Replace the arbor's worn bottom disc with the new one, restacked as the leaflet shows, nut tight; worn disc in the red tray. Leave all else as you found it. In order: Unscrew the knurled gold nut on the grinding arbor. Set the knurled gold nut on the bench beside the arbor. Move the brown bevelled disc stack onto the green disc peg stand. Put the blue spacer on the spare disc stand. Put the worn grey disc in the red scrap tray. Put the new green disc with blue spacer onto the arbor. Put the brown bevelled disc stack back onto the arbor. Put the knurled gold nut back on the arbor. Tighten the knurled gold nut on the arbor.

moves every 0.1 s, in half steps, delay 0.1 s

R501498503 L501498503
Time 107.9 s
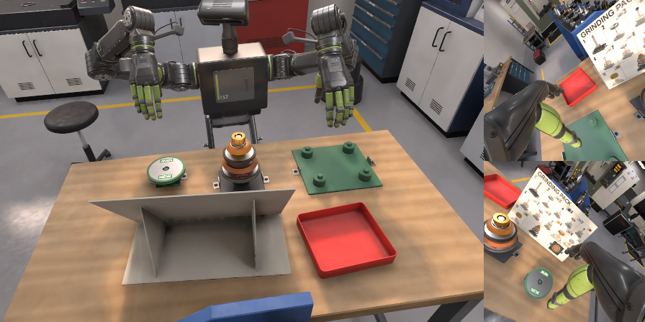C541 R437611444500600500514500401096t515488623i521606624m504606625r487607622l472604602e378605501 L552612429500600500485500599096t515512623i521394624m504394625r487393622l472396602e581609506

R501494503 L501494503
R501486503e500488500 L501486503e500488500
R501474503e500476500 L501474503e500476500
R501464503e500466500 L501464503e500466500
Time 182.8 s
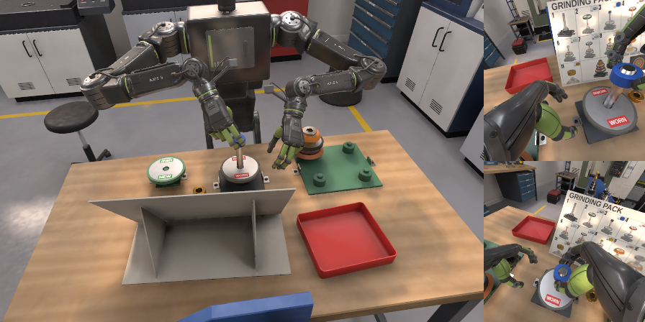C541 R493632431544590505512500401033t516523624i524570625m506571625r490543556l478542551e393605457 L520657435454588490477499597062t515492624i524415626m506415625r490460566l479461560e604621501

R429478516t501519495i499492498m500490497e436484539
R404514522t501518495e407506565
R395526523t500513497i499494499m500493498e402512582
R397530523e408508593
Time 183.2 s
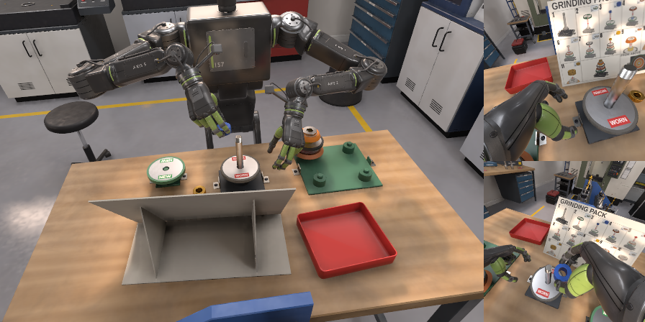C541 R480626434543590505512500401032t516523624i524570625m506571625r490543556l478542551e381601465 L520657435453588490477499597062t515492624i524415626m506415625r490460566l479461560e604622501

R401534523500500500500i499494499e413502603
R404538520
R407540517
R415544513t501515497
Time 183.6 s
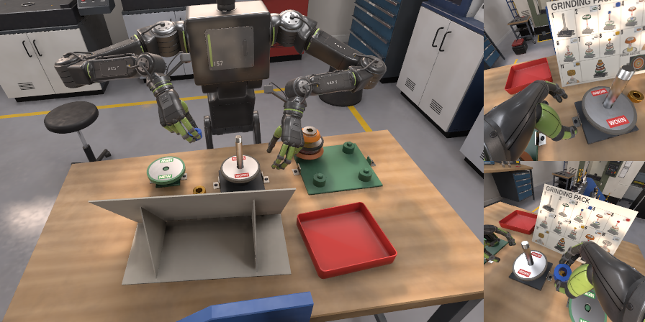C541 R458633438544590505512500401033t515523624i524570625m506571625r490543556l478542551e362602487 L520657435454588490477499597062t515492624i524415626m506415625r490460566l479461560e604621501

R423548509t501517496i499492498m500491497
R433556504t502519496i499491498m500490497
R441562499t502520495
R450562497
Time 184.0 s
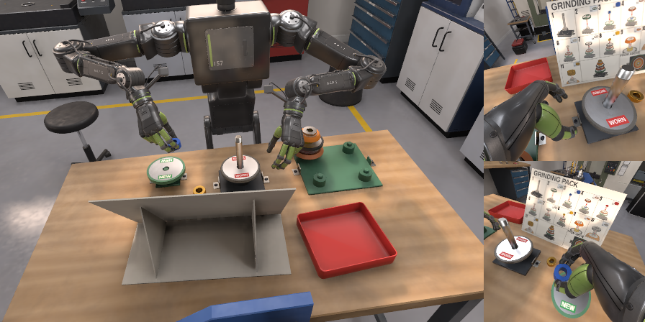C541 R441644440544590505512500401032t515523624i524570625m506571625r490543556l478542551e354598506 L520657435454588490477499597062t515492624i524415626m506415625r490460566l479461560e604621501

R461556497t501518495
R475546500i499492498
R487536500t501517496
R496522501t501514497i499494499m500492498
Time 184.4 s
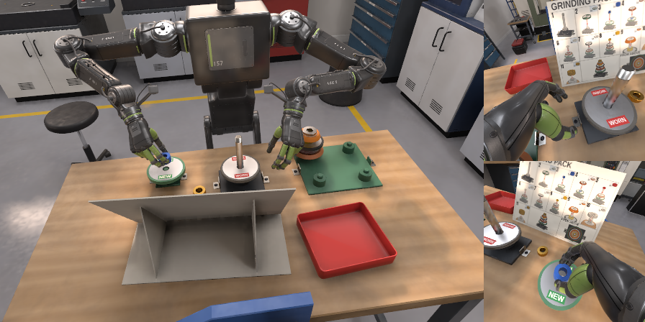C541 R432657439544590506512500401032t515523624i524570625m506571625r490543556l478542551e353597511 L520657435454588490477499597062t515492624i524415626m506415625r490460566l479461560e604621501

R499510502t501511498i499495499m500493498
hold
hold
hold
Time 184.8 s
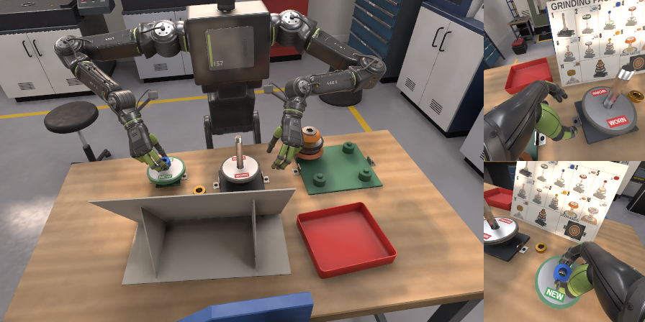C541 R431661439544590506512500401033t515523624i524570625m506571626r490543556l478542551e353598511 L520657435454588490477499597062t515492624i524415626m506415625r490460566l479461560e604621501

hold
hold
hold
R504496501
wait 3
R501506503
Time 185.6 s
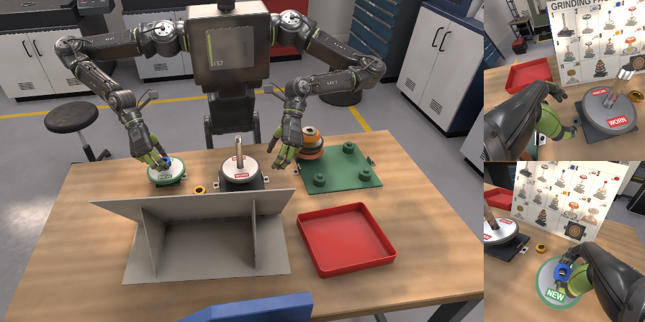C541 R431660439544590505512500401033t515523624i524570625m506571626r490543556l478542551e353598511 L520657435454588490477499597062t515492624i524415626m506415625r490460566l479461560e604621501

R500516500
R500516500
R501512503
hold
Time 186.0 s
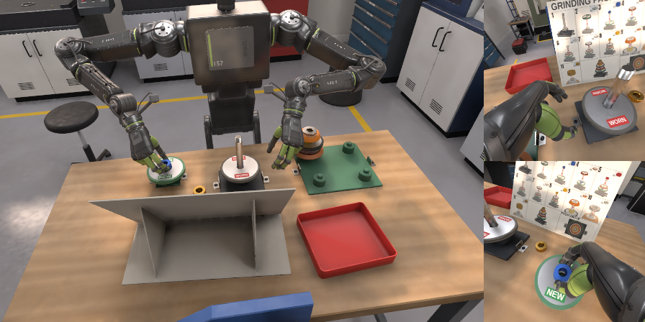C541 R431663438544590506512500401033t515523624i524570625m506571626r490543556l478542551e353599510 L520657435454588490477499597062t515492624i524415626m506415625r490460566l479461560e604621501

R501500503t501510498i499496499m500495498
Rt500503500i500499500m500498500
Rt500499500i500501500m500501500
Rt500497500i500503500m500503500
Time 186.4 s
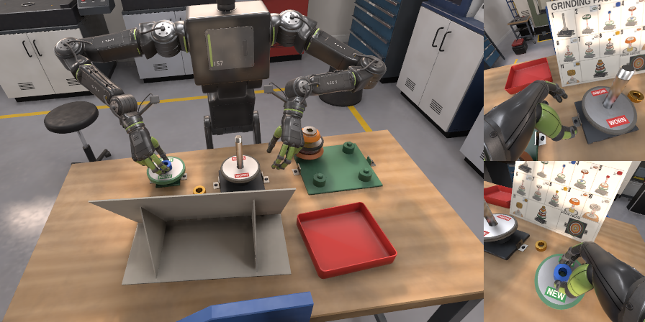C541 R431664439544590505512500401035t515522625i524571625m506572626r490543556l478542551e353599510 L520657435454588490477499597062t515492624i524415626m506415625r490460566l479461560e604621501

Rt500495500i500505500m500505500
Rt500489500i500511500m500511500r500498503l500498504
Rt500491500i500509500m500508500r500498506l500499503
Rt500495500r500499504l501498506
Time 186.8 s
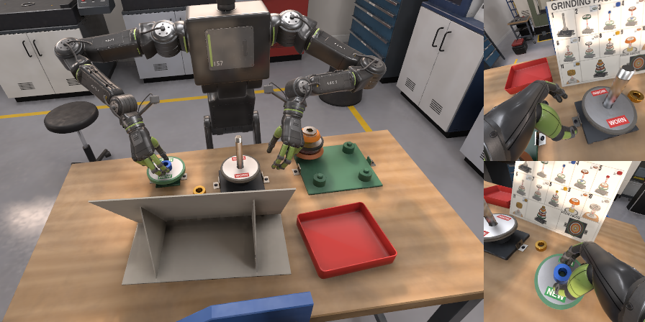C541 R431664439544590506512500401051t515514625i524579625m506580626r490542558l478540553e353599510 L520657435454588490477499597062t515492624i524415626m506415625r490460566l479461560e604621501

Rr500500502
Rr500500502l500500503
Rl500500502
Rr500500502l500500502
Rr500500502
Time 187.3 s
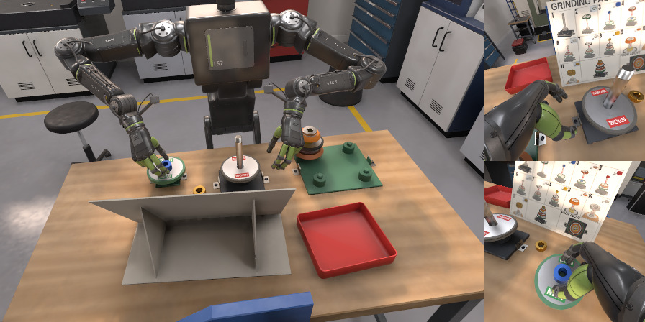C541 R431664439544590505512500401056t515511625i524582625m506582626r490541563l478539559e353599510 L520657435454588490477499597062t515492624i524415626m506415625r490460566l479461560e604621501

Rr500500502
Rr500500502
R501494503t500494500i500506500m500506500 L499500502t500504500i500496500m500496500
R501476503t500493500i500507500m500507500r500499501 L489508500499500496500
R504456501r500499501 L477520498501500492500
R516450497 L469528498502500488500
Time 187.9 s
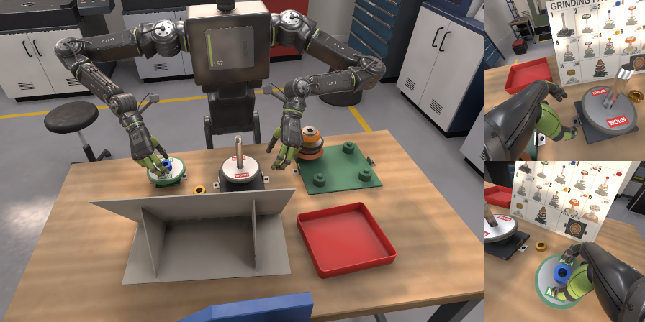C541 R431662439544590505512500401065t515507625i524587625m506587626r490541565l478539559e353598510 L519658435455589490477500597067t515494624i524412626m506412625r490460566l479461560e603622500

R536454493499502502500 L465532498501500485500
R566472487499506504500 L468530500500502487500
R589492480498506506500 L477522498501500492500
R603504479498508506500e551554389 L489512500
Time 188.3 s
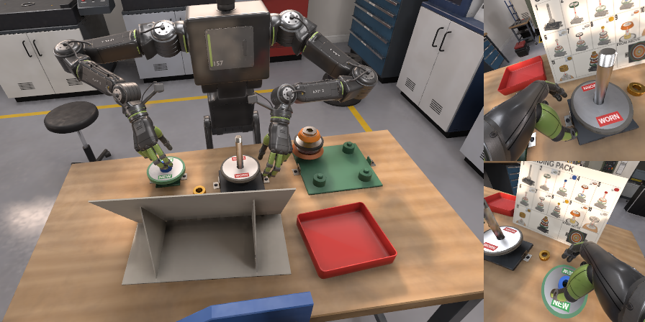C541 R439654437542590504510500400070t515504625i524589625m506589626r490540566l478539559e354601504 L512665434463592491478501597069t515495624i524411626m506411625r490460566l479461560e595627493

R607506478497508508500e566548383 L497502501
R605508479497508508500
R597514483498508506500
R580526490
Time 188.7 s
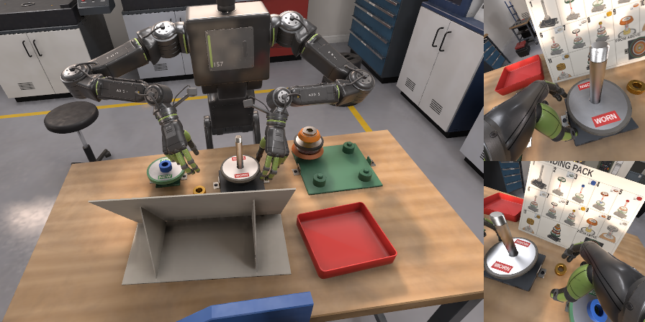C541 R461655431538592501504499400070t515504625i524589625m506589626r490540566l478539559e368612480 L510666433465593491477501597069t515495624i524411626m506411625r490460566l479461560e593628491

R561536496499502504500
R540538501
R527534503
R512520502
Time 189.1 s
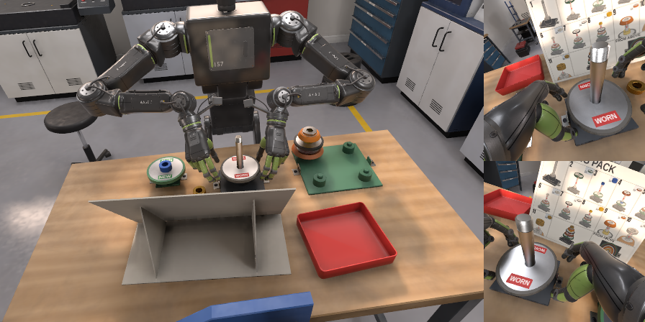C541 R475662429536593500502499400070t515504625i524589625m506589626r490540566l478539559e381620470 L510666434464593491477501597069t515495624i524411626m506411625r490460566l479461560e593628491

hold
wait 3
R501498503
R503498503 L499498502
R511500506e510498491 L489498502501502498500
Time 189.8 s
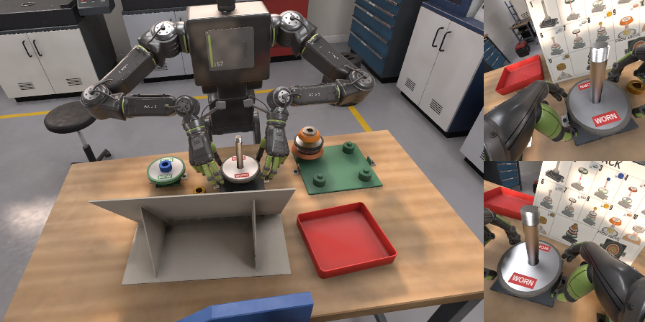C541 R476665429536593499502499400070t515504625i524589625m506589626r490540566l478539559e382622469 L510666434464593491477501597069t515495624i524411626m506411625r490460566l479461560e593628491

R520500509 L477498500499502497500
R525498509 L473496499
R521492505 L479492499
R517474506501500498500 L484474503e491488484
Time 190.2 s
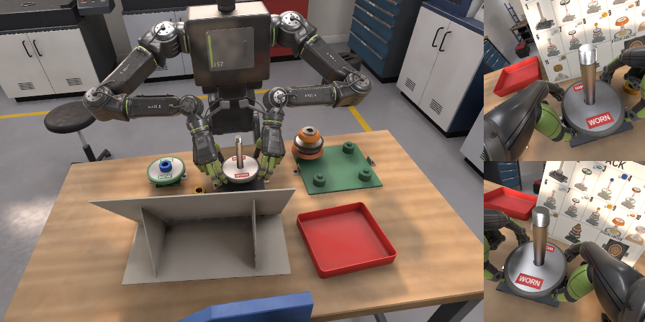C541 R479666430536593499502499400071t514504624i523590625m506589626r490540566l478539559e385623467 L507667433466594491478501597070t514496624i523410626m506411625r490460566l479461560e590629489

R513454506 L488454504t504500501e496476482
R511436506t506501500 L490436505t506500501i503502500
R509424505t507501501i503497501 L490426505t507499501i503503500
R509420505t508502501 L490420505t507499500i503501500m500501500
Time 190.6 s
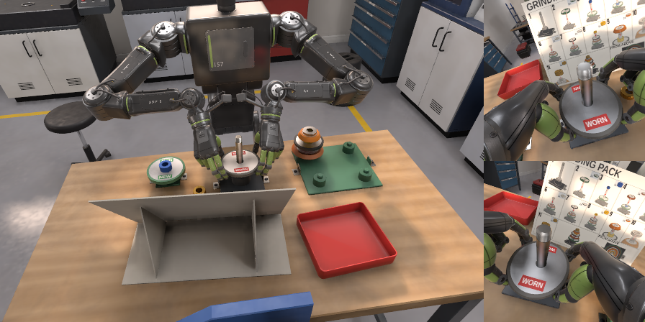C541 R480658430536593499500499400072t510503624i521591625m506589626r490540566l478539559e386620465 L506659433466594491477501597072t510497624i522409625m506411625r490460566l479461560e589626486

R509420505t509502501i504496501e508458482 L490420503t505499500i502500500r500500499l500500499
R509418505t508501500i503498500 L490418503
R509418505t505501500i502499500m500499500r500500499 L490420505
R510422508l500500499 L492422504e493458478
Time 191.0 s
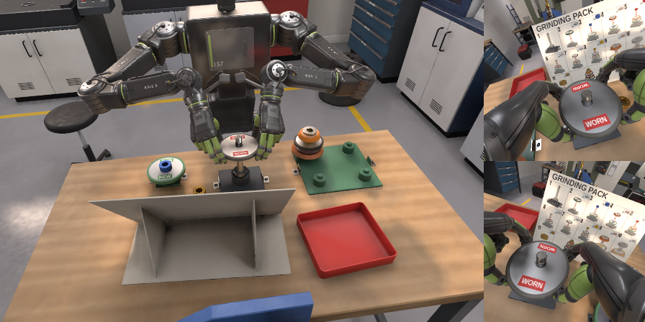C541 R480642430536593499500499400072t511503624i523592625m506589626r490540566l478539559e387611462 L506643433466593491477501597073t510497624i522406625m506412625r490460565l479461559e588618482

R510424508 L494426504e490456480
R509438505r500500499 L494438504e493462483
R507454505 L494454504e496476488
R505474504 L493472502
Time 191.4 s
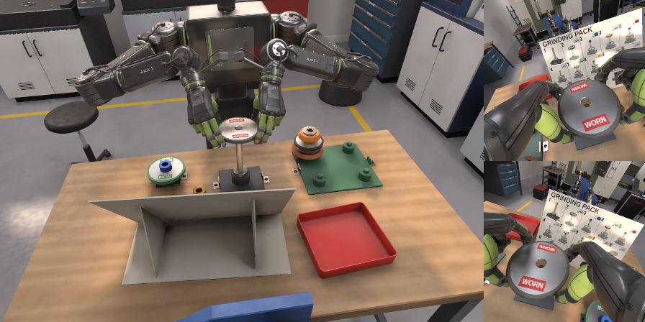C541 R481628430536593499501499400072t510503624i523593625m506588626r490540565l478539558e389604460 L506629433466593491478501597074t509498624i522406625m506412625r490460565l479461559e587610478

L493486502
hold
hold
hold
B503503500
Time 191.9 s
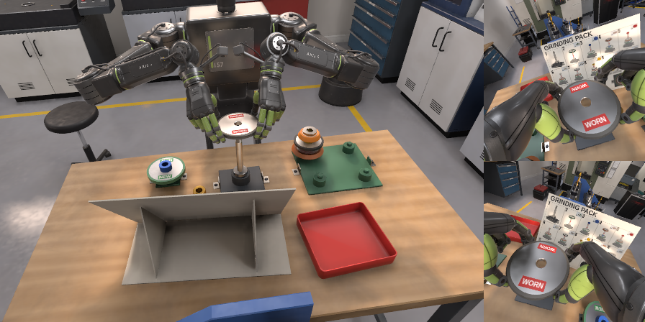C541 R481625430536593500501499400072t510503624i523593625m506588626r490540565l478539558e389603459 L506626433466593491478501597074t509498624i522406625m506412625r490460565l479461559e587608477

B512510500
B524520499
B533529499
B539535499
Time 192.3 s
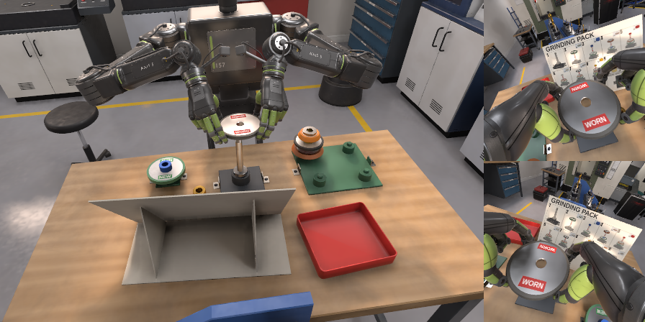C541 R483625427537593499501499400072t509503624i523593625m506588626r490540565l478539558e394603455 L509625430466594490478502598074t509498624i522406625m506412625r490460565l479461559e592608473

B540536499
B537532499
B528524500
L482490515498502499500 B516514500
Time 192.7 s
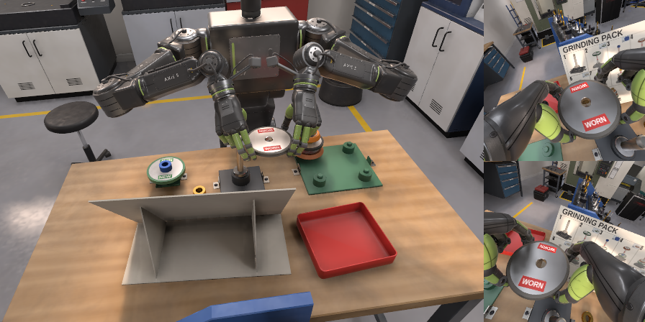C541 R503626410536593500501500400072t510503624i523593625m506588626r490540565l478539558e410603440 L528627413465593492478501598074t509498624i523406625m506412625r490460565l479461559e608608458

hold
hold
L487494506
hold
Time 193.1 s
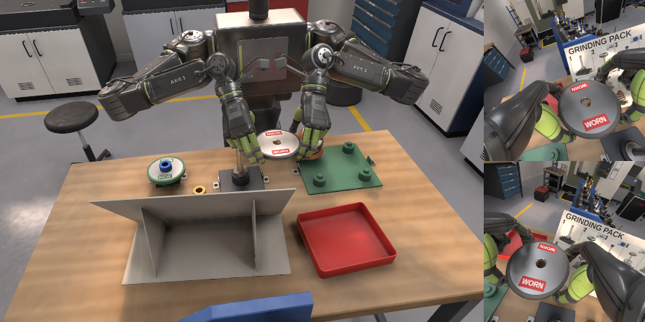C541 R505625408536593499501499400072t510503624i523593625m506588626r490540565l478539558e413603437 L530626411466593491478501598074t509498624i522406625m506412625r490460565l479461559e612608454

hold
L501500496
R509496503
hold
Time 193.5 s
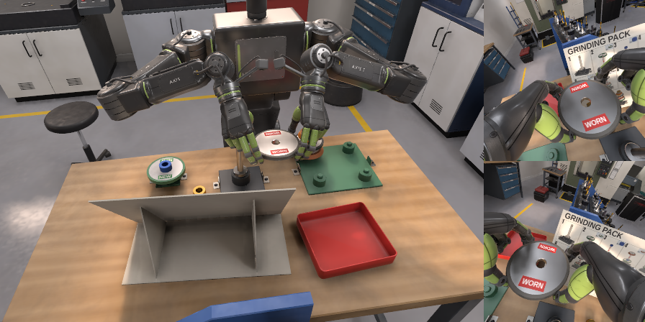C541 R505625407536593500501499400072t510503624i523593625m506588626r490540565l478539558e414603437 L531626410466593491479501598074t509498624i522406625m506412625r490460565l479461559e612608455

hold
hold
R523496500 L511496498499502502500
R542496495500502500500 L531498490499506502500
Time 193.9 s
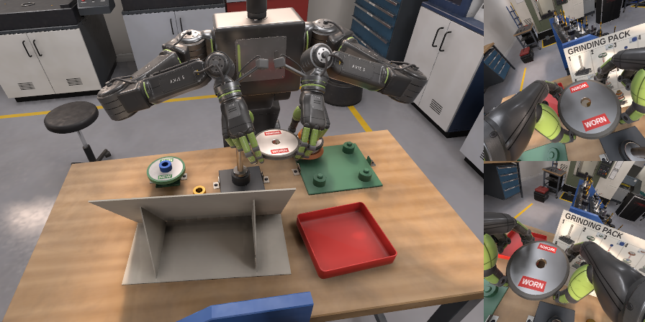C541 R505625408536593499501499400072t509503624i523593625m506588626r490540565l478539558e414603437 L530626411466594491478501598074t509498624i522406625m506412625r490460565l479461559e612608455

R563496490500506500500 L553498482499508502500
R576500488498508499500 L565500478499508502500
R585506487498510499500 L574506477500510500500
R589514487498510499500 L579514474498512499500
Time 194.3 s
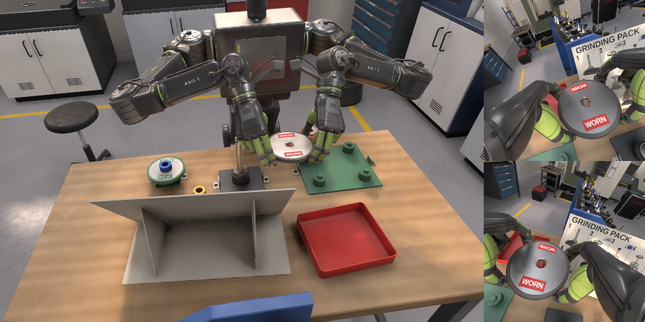C541 R516626405536593498497499400073t509503624i523593625m506588626r490540565l478539558e425603431 L541627407465593493483501598075t509498624i523406625m506412625r490460565l479461559e620609462

R589524487498510499500e591504476 L577524474497512501500
R586532485499510497500 L573532472499512502500
R581540486499510497500 L568542475499510502500
R574548488499508497500 L561548477497510501500
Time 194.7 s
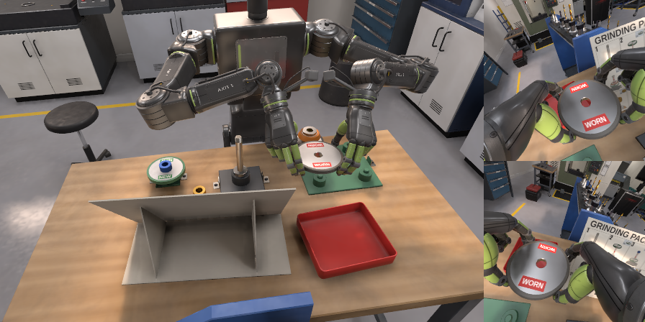C541 R534631401535593495489499401073t509503624i523593625m506588626r490540565l478539558e444604426 L559632401465593496491501600075t509498624i523406625m506412625r490460565l479461559e630611474

R563548490499508497500 L551548480498508499500
R554544491499506497500 L539542484500508500500
R542534494499506497500 L527532488499506502500e506500513
R530522498 L517522493497504501500e505500510
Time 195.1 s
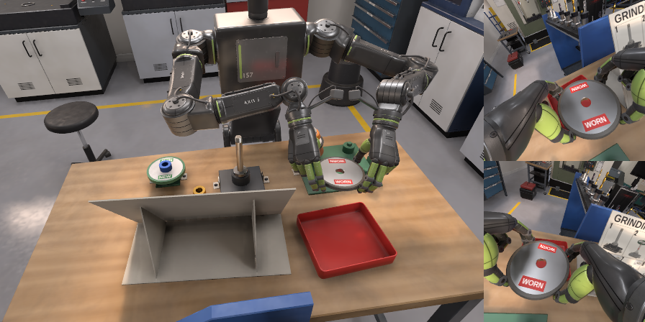C541 R547642397535593493483499402073t510503624i523593625m506588626r490540565l478539558e458610426 L572643396465594498497501600075t509499624i523406625m506412625r490460565l479461559e633614481

R516508501 L505508498
hold
R503496503
hold
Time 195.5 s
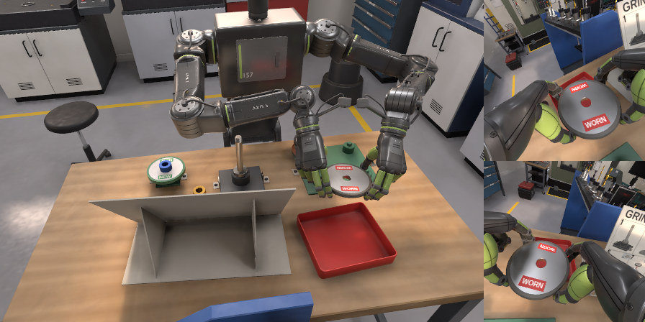C541 R550646396535593492481499402073t510503624i523593625m506588626r490540565l478539558e461612426 L576647394464593498499501600075t509499624i523406625m506412625r490460565l479461559e634614483

hold
Re507488498
Re505458493 L490496503
Re503432491
